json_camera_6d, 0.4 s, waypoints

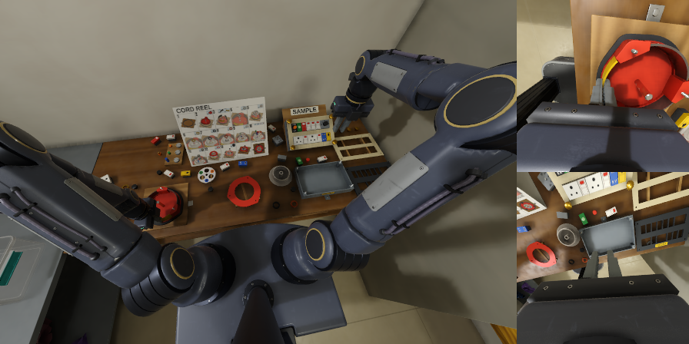R 298 -162 635, 0 50 87, 100 1 -1, 16. L -426 206 736, 0 50 87, -16 -86 49, 2. Base. Camera 1588, 0 -50 -87
{"right": {"position": [0.298, -0.162, 0.635], "rotation": [0.013, -0.868, 0.496, 1.000, 0.011, -0.007], "gripper": 0.016}, "left": {"position": [-0.426, 0.206, 0.736], "rotation": [-0.987, 0.143, -0.078, -0.163, -0.856, 0.490], "gripper": 0.002}, "base": [0.000, 0.000, 0.000]}

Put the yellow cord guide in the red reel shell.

{"right": {"position": [0.298, -0.162, 0.635], "rotation": [0.013, -0.868, 0.497, 1.000, 0.011, -0.006], "gripper": 0.016}, "left": {"position": [-0.426, 0.204, 0.739], "rotation": [-0.987, 0.142, -0.081, -0.163, -0.856, 0.490], "gripper": 0.000}, "base": [0.000, 0.000, 0.000]}
